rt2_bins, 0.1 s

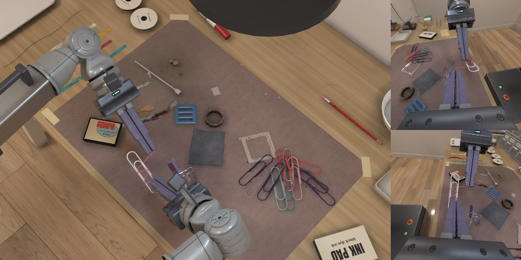R 619 -27 88, 5 79 -61, 100 -6 0, 1. L 658 40 99, -9 -82 -56, -99 11 0, 1. Camera 405 -339 1046, 33 32 -89, 71 -71 1

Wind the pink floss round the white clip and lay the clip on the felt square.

0 129 128 126 125 129 128 246 123 128 132 124 128 132 239
